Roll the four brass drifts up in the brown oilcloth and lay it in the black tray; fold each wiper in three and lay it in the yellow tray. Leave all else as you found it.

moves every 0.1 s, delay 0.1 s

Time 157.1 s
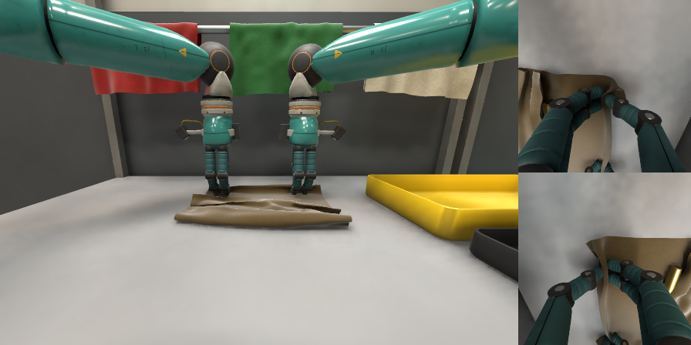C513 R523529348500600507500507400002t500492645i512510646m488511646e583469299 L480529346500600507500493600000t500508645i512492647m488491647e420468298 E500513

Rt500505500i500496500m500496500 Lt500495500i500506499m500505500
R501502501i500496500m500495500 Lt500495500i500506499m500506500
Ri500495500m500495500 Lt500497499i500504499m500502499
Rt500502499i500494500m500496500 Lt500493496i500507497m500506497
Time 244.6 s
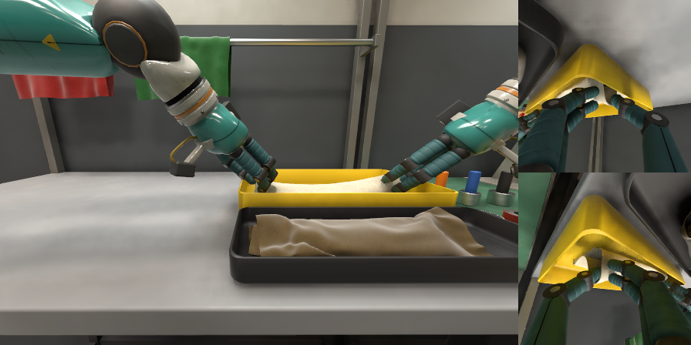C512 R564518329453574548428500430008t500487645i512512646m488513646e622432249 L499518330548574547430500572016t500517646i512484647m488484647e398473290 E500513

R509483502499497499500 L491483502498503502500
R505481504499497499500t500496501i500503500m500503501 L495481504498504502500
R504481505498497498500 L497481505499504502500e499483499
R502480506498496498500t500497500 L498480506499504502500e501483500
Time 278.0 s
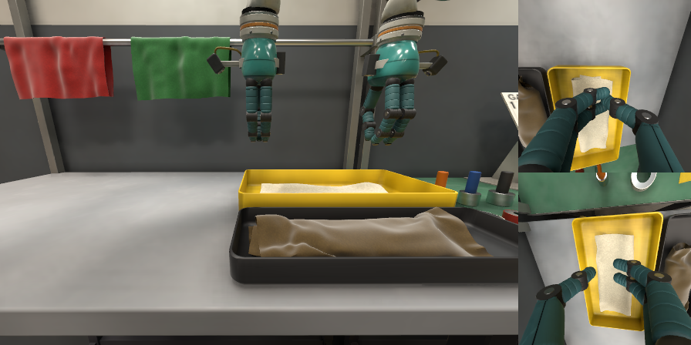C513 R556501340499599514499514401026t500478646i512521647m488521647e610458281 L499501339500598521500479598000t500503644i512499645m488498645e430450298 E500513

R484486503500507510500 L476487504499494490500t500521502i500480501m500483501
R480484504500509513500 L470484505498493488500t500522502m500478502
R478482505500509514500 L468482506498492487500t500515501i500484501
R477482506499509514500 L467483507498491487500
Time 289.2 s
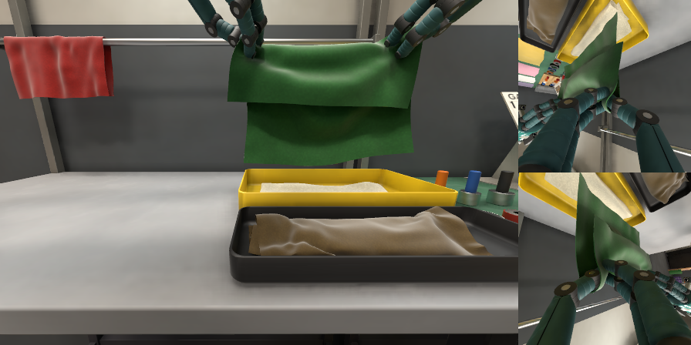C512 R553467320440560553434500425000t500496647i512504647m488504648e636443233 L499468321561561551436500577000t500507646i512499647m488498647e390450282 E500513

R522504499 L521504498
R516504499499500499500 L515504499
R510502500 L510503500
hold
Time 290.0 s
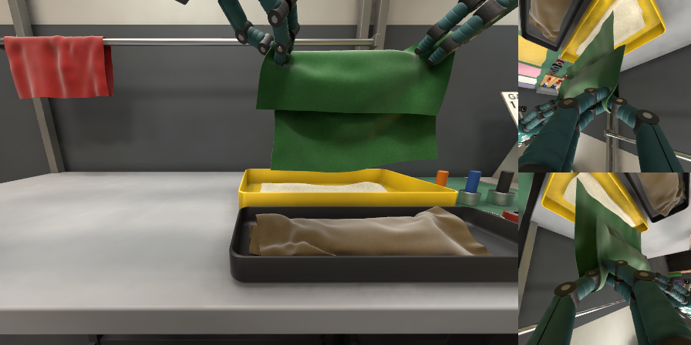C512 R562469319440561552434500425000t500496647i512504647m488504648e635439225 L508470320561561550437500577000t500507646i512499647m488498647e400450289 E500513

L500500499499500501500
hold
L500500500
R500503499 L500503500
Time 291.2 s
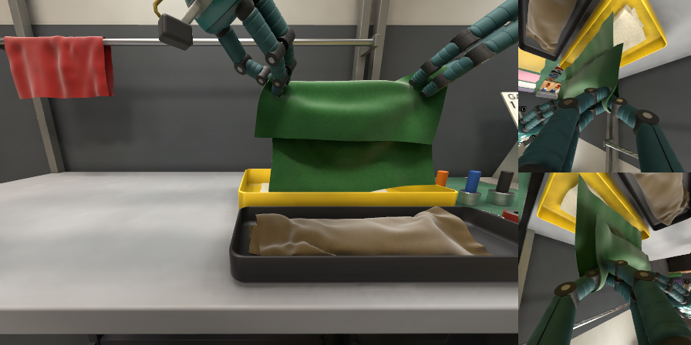C512 R561481319440560552434500425000t500496647i512504647m488504648e635439225 L507481320561562550437500577000t500507646i512499647m488498647e398457290 E500513

R500517500501500501500 L500516506e498507500
R500516503 L500514509
R500516506 L500514510
R500514509 L500512511
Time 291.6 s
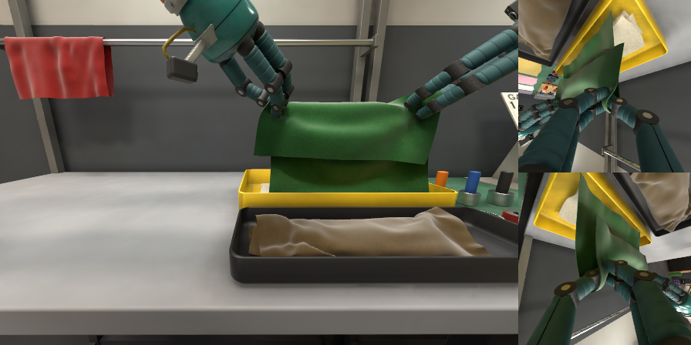C512 R561488320439559553434500425000t500496647i512504647m488504648e635440226 L507487323561562550437500577000t500507646i512499647m488498647e398460290 E500513

R501514510501500501500 L500512512
R501512511 L500511513
R500510513500500500500 L500510513500500501500
R500509514 L500510513
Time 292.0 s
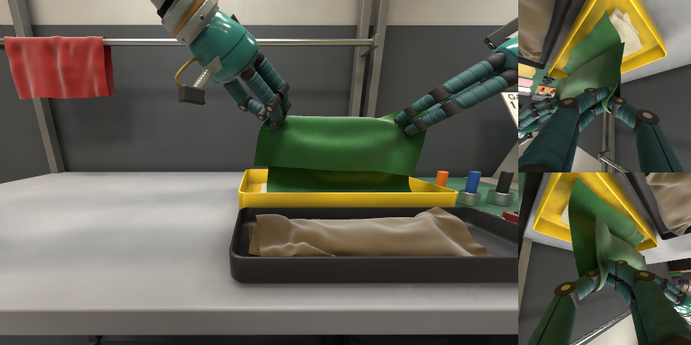C512 R561494325439558553434500425000t500496647i512504647m488504648e636446232 L507493329560563549437500577000t500507646i512499647m488498647e399464291 E500513

R500509514 L500510514
R500509515 L500510514499500500500
R500508515 L500510514e503502502
R500507515 L500510514
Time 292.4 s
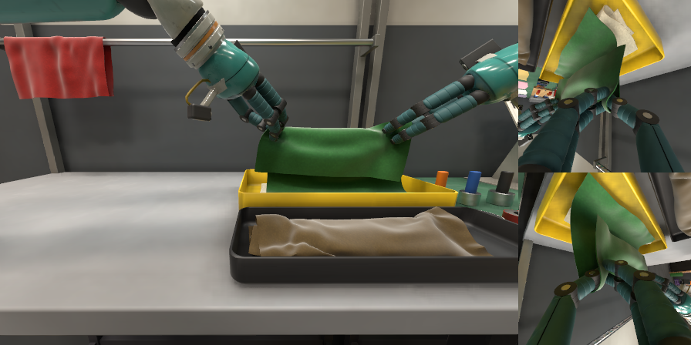C512 R561497331439558553434500424000t500496647i512504647m488504648e637450237 L508497334560563549437500577000t500507646i512499647m488498647e399466291 E500513

R500507515500500499500 L500509514500500501500
R500506515e498507513 L500509514
R500506515 L500509514
R500505514499500499500 L500508513
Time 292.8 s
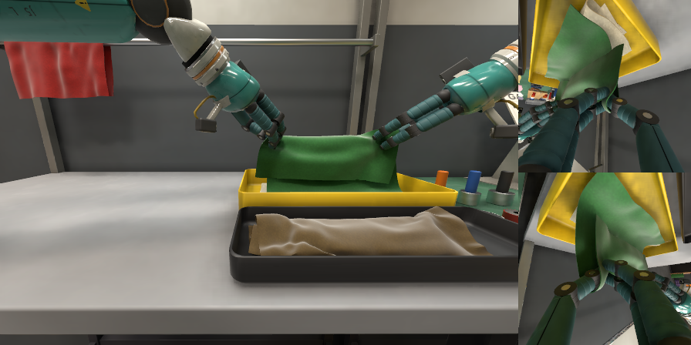C512 R561500337439559553435500424000t500496647i512504647m488504648e636455243 L508500340560564549437500577000t500507646i512499647m488498647e401467292 E500513

R500506513 L500507511
R501503510 L500504509
R501502506 L500503506
R500500503 L500502503500500501500
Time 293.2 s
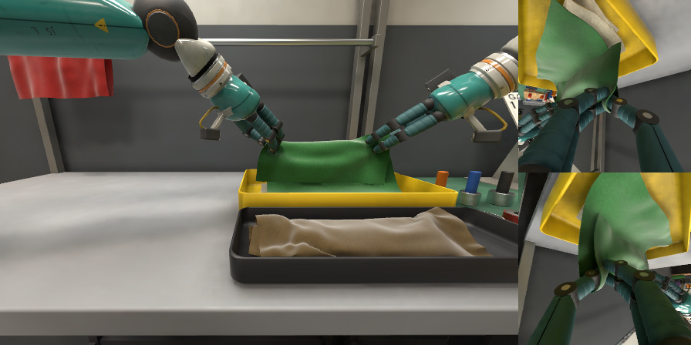C513 R559505341439560552435500424000t500496647i512504647m488504648e634461248 L505506344559564549436500577000t500507646i512499647m488498647e400472290 E500513

hold
R500500501
hold
hold
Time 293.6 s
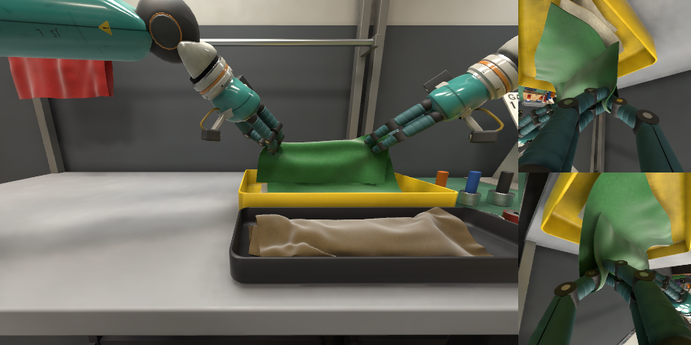C513 R559505342439560552435500424000t500496647i512504647m488504648e634461249 L505507344559564549436500577000t500507646i512499647m488498647e401472291 E500513

hold
R500502501 L500502500499500500500
R500504501 L500504500
R500507501499500499500 L500507500499500501500
R500508500499500498500 L500508498499500502500
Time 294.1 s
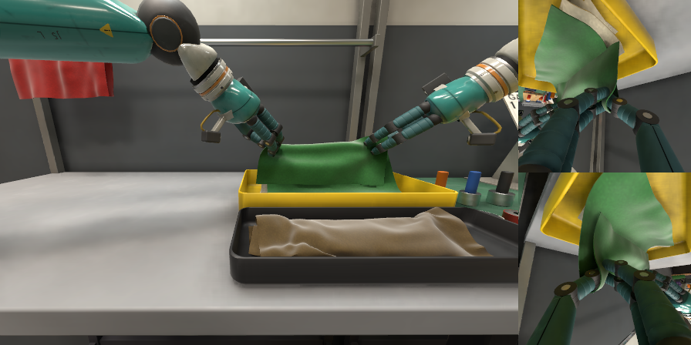C513 R559507343439561551435500424000t500496647i512504647m488504648e633462249 L505508344558565549436500577000t500507646i512499647m488498647e401473291 E500513

R500507497499500498500 L500507496
R500506493499500499500 L500506493499500501500
R500505492499500499500 L500505492
R500504491499500499500 L500504491499500501500
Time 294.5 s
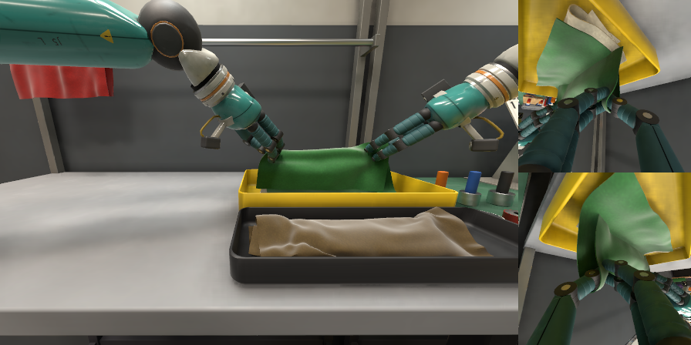C513 R559509341440562551435500424000t500496647i512504647m488504648e633462249 L505511342557567548436500577000t500507646i512499647m488498647e401473291 E500513

R500503491499500499500 L500504491
R500503491498500499500 L500503491499500501500
R500503492 L500502492e500497500
R500502493499500499500 L500501493
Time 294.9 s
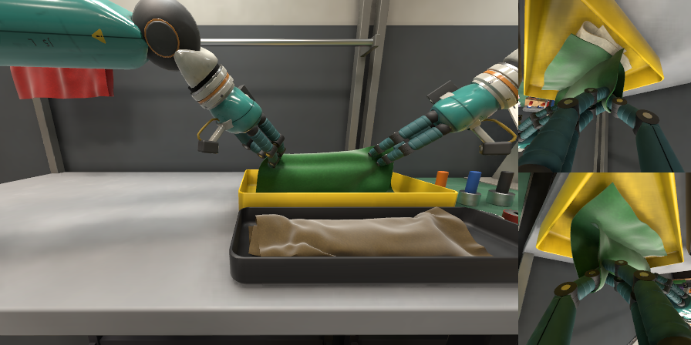C513 R559511337441564549435499424000t500496647i512504647m488504648e634461247 L505512338556568547436500577000t500507646i512499647m488498647e401474291 E500513

R500501495 L500501495
R500500497500500499500 L500501496
R500500498
hold
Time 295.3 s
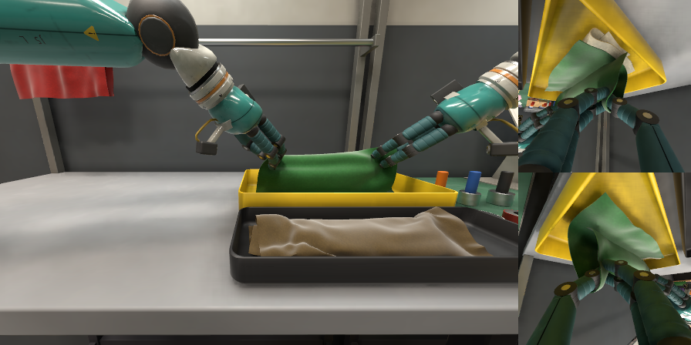C512 R561508336443565550434500425000t500496647i512504647m488504648e636457245 L508510337557568546437500577000t500507646i512499647m488498647e402471293 E500513

L500500500
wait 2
R500502499499500499500 L500501498499501501500
R500504498 L500503496
R499506497498499498500 L500505495499501501500
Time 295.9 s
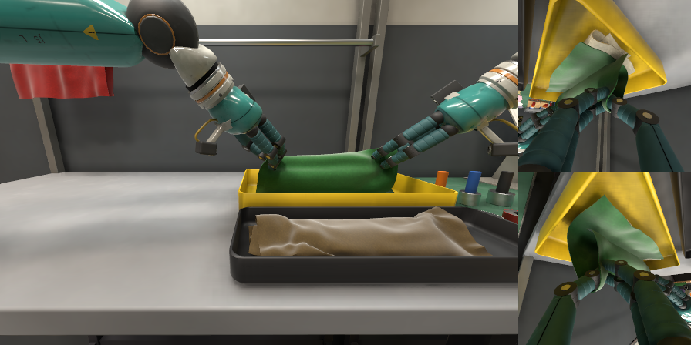C512 R562509335443566549434500425000t500496647i512504647m488504648e636457245 L508510337557569546437500578000t500507646i512499647m488498647e402471293 E500513

R500507496498498497500 L500507494499501502500
R500507497498498497500 L500507494498501502500
R500509497498499497500 L500507494498501502500
R499509498498499497500 L500508495498501502500
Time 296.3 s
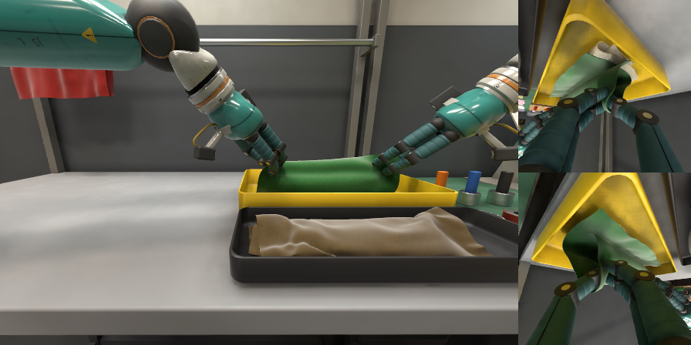C512 R561512334445569546436500423000t500496647i512504647m488504648e636457246 L508513334555571543438500579000t500507646i512499647m488498647e402471293 E500513

R500509498497499497500 L500509496498501502500
R500508498 L500508497499501502500
R500507499498500498500 L500507498499501502500
R500506499 L500505498
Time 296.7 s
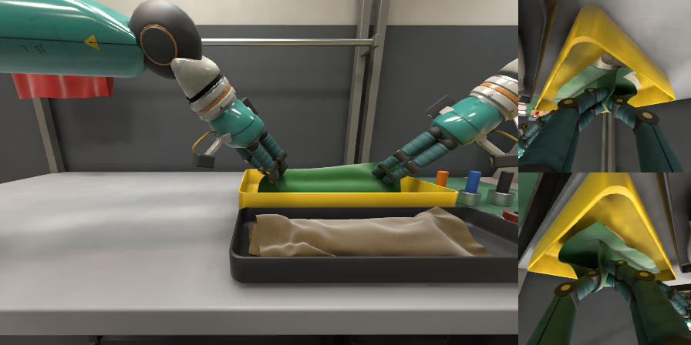C512 R561516333447573543437500423000t500496647i512504647m488504648e635459248 L508516333554573541439500580000t500507646i512499647m488498647e403472293 E500513

R500504500499499499500 L500504499499500501500
L500502500
hold
R500500500
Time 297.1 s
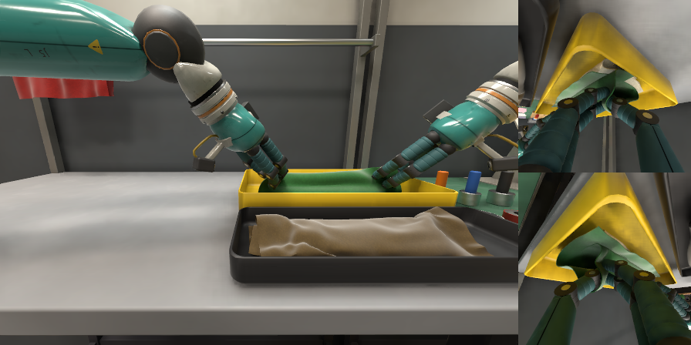C512 R561517333447574542437500422000t500496647i512504647m488504648e635460249 L508518332553575540440500580000t500507646i512499647m488498647e404473293 E500513

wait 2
R500501498 L500500497
R500501495500500499500 L500501494
R500502493 L500501492500500501500e499496500
R500502493 L500501492499500501500
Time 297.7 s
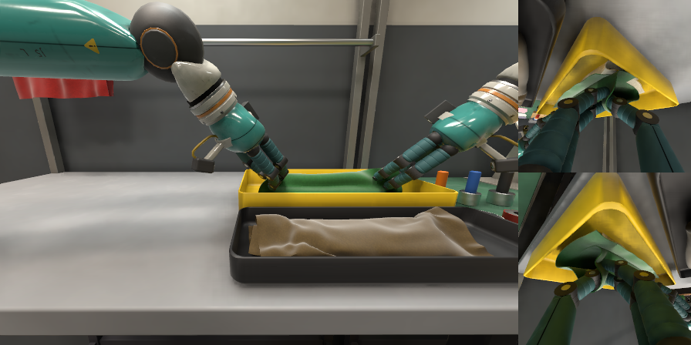C512 R561518331448574542437500422000t500496647i512504647m488504648e635459248 L508518330553575540440500580000t500507646i512499647m488498647e404473293 E500513

R500502494499500499500 L500501493
R500502495 L500502493
R500501497
L499500499
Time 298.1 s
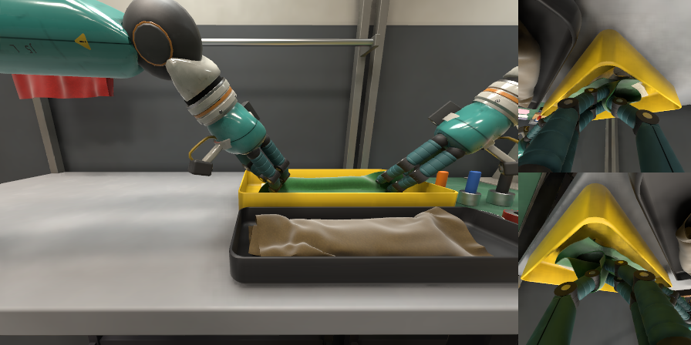C512 R561519329449575541437500422000t500496647i512504647m488504648e635459247 L508519328553575540440500580000t500507646i512499647m488498647e403472293 E500513

L499500500500500501500
L500500500
hold
hold
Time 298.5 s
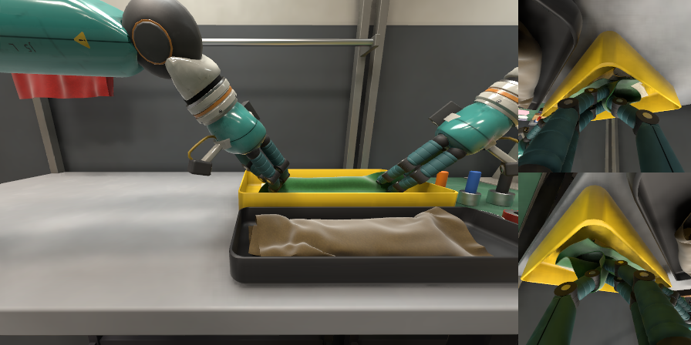C512 R561519329449575541437500422000t500496647i512504647m488504648e636458247 L508519328552576540440500580000t500507646i512499647m488498647e404472293 E500513

R501500500t500519489i500487493m500484491 L499500500t500482490i500513493m500514493
R502499501t500506494i500497496m500495495 L498499501t500493495i500502497m500503497
R503499501t500492498i500508499m500507498 L497499501t500505499i500490499m500491499
R503499501t500487500i500511500m500511499 Lt500510500i500486500m500487500
Rt500486501i500511501m500512500 L498500501t500511500i500486500m500486500
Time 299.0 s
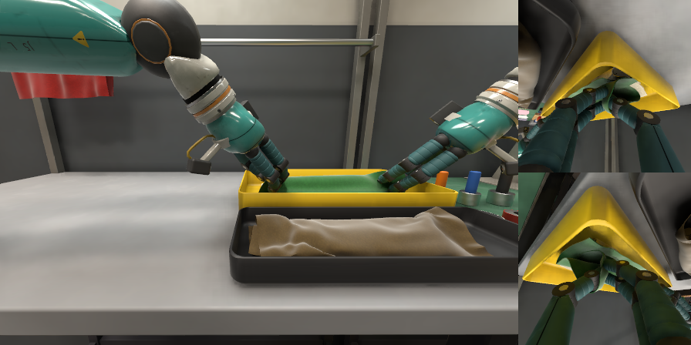C512 R562518329449575541437500422000t500493644i512508646m488507646e636458246 L507518328552576540439500580000t500509645i512494646m488494646e403472293 E500513

Rt500491501i500507501 Lt500507501i500491501
Rt500497500i500502500m500503500 L500500500t500502500i500497500m500497500
hold
Rt500501500
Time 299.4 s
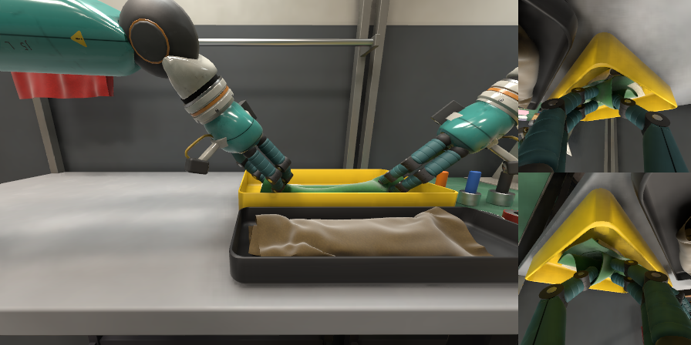C512 R562518329449575541437500422017t500482646i512516646m488517646e636458246 L506518328552576540440500580017t500518645i512483647m488483646e403472293 E500513

hold
R500500500
R503499500 L497499500
R507498500499500499500 L493497499499500501500
R511495500 L489494500
R513492500499500499500 L488492501499500501500
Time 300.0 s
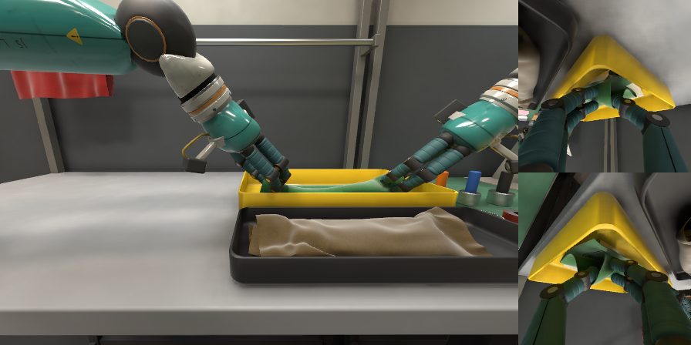C512 R564518329449576541437500422016t500483646i512516646m488516646e636458246 L505518328552576539440500580017t500518645i512484646m488484646e402471292 E500513

R512490501499500498500 L489490501499501502500
R509489502498500498500 L492488502498501502500
R505488503498498497500 L495487503498502503500
R502486503498497496500 L498487504497503504500
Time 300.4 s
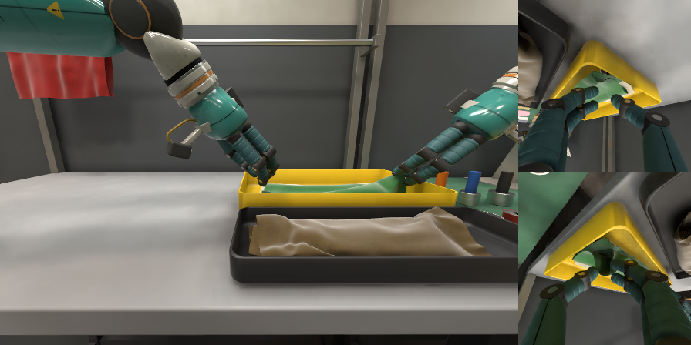C512 R569514329451578539437500422016t500483646i512516646m488516646e636455244 L501514328550578537440500580017t500518645i512484646m488484646e399468291 E500513

R500486503497497496500 L498487504497503504500
R499486503497497496500 L499486504497503504500e506485503
R499486503497496496500 L499486504498503504500
R499486503497496496500 L500486504498504504500
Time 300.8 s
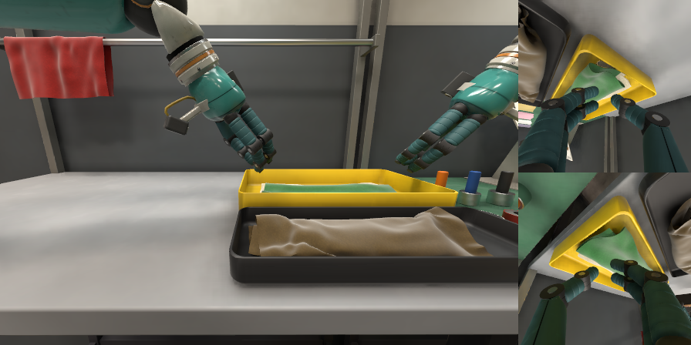C512 R569508331454582534441500419016t500483646i512516646m488516646e635455247 L500508330547582532444500583017t500518645i512484646m488484646e400462292 E500513

R499486504497496496500 L500487504497504504500
R499487504497497496500 L500487504497503504500
R499488503498497496500 L500488504498503504500
R498489502498497497500 L500489504498503503500
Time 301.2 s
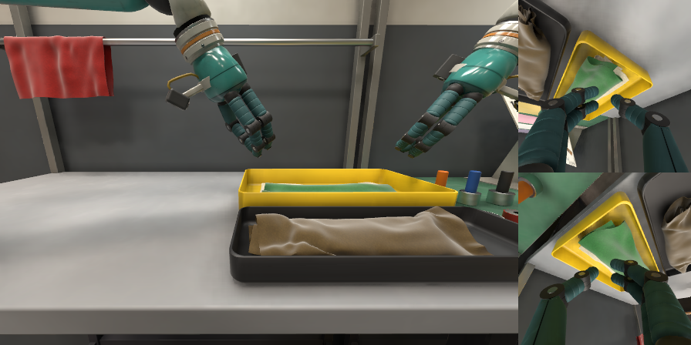C512 R569501332457586527446500416016t500483646i512516646m488516646e633456253 L499501331543586526449500586017t500518645i512484646m488484646e404457293 E500513

R498492502498498498500 L500492502498502502500
R499495502499499498500 L500494501499501502500
R500497501
hold
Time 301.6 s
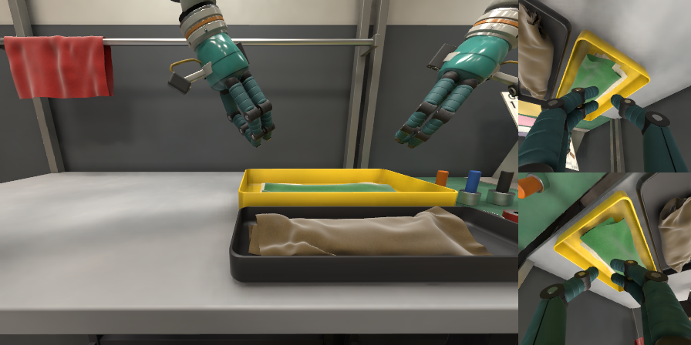C512 R568498333459588524448500414016t500483646i512516646m488516646e631456256 L499498332541588523451500587017t500518645i512484646m488484646e406455294 E500513

L500500500
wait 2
B500502500
B500506500
R499500500 B500511500
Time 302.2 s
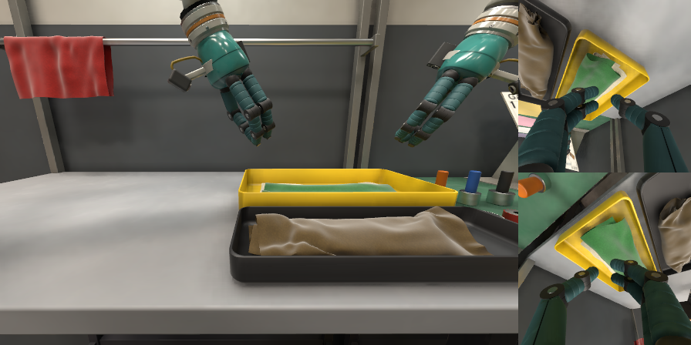C512 R568498333459588525448500414016t500483646i512516646m488516646e631456255 L499498332541588523451500587017t500518645i512484646m488484646e406455294 E500513

B500516500
B500520500
B500523500
B500526500
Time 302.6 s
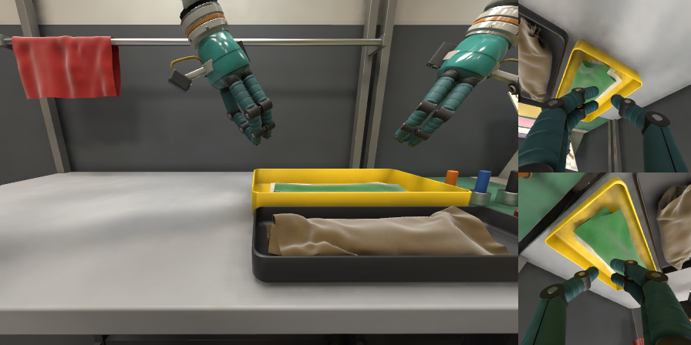C513 R563499334459588524449500414016t500483646i512516646m488516646e627456258 L494499333540588524450500586017t500518645i512484646m488484646e401456293 E500513

B500529500
B500532500
B500535500
B500537500
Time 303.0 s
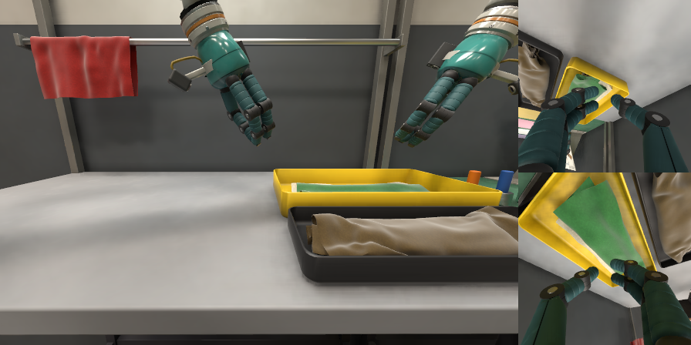C513 R568501331459588524450500413016t500483646i512516646m488516646e633459255 L499501329540588524449500586017t500518645i512484646m488484646e406458289 E500513

B500537500
B500538500
B500538500
B500537500
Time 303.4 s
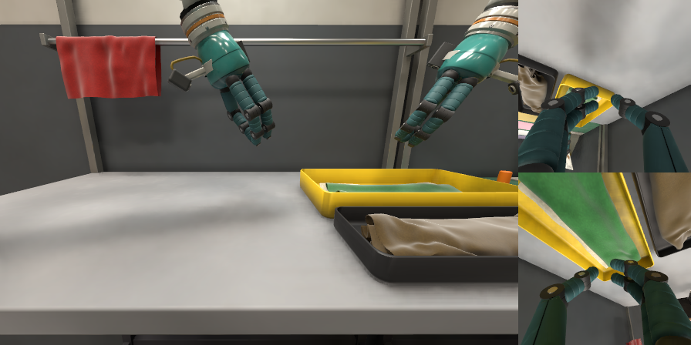C513 R565499332459588524449500414016t500483646i512516646m488516646e629456256 L496499331541588523450500587017t500518645i512484646m488484646e403456292 E500513

B500536500
B500535500
B500533500
B500531500
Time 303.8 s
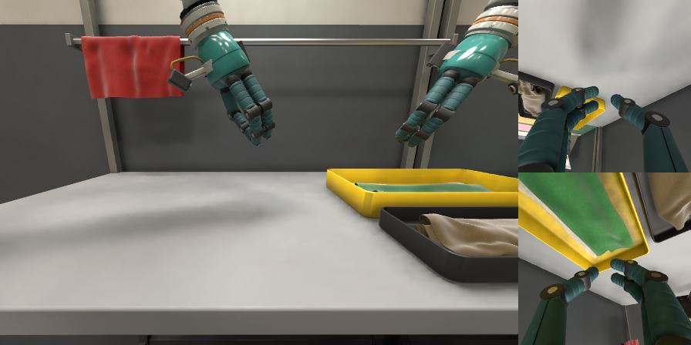C512 R562501335459588524449500414016t500483646i512516646m488516646e626459259 L493501334541588523450500587017t500518645i512484646m488484646e400458295 E500513

B500528500
B500524500
B500520500
B500516500
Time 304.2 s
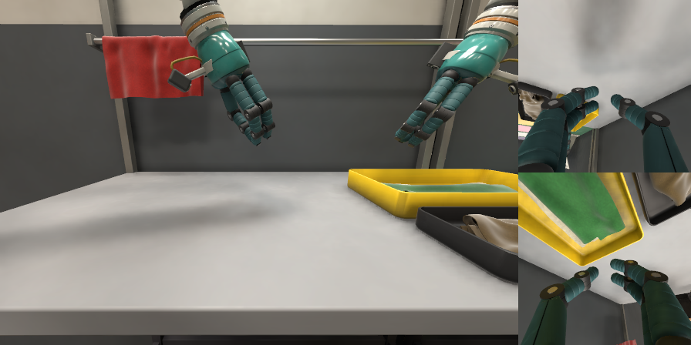C513 R564502333460588524449500414016t500483646i512516646m488516646e628460256 L495502333541588523451500587017t500518645i512484646m488484646e402459294 E500513

B500512500
B500508500
hold
hold
